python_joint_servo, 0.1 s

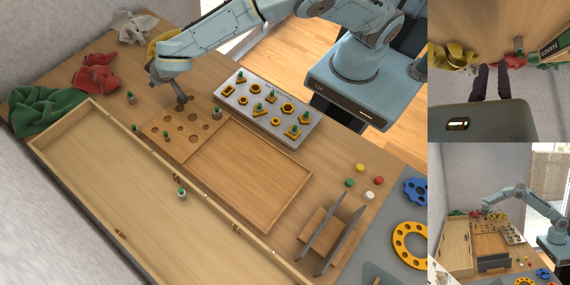R joints 12 50 -27 77 -23 42 49, 627 -381 88, 9 -56 -83, 98 20 -3, 19. Torso joints 456. Base. Camera 918 157 737, -35 -36 -87, -68 73 -3
arm.servo_j([0.204, 0.867, -0.470, 1.342, -0.402, 0.735, 0.862])
arm.gripper.move(0.019)
torso.move(0.456)
base.move(0.000, 0.000, 0.000)

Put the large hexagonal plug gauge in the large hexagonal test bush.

arm.servo_j([0.347, 0.939, -0.321, 1.124, -0.383, 0.788, 0.633])
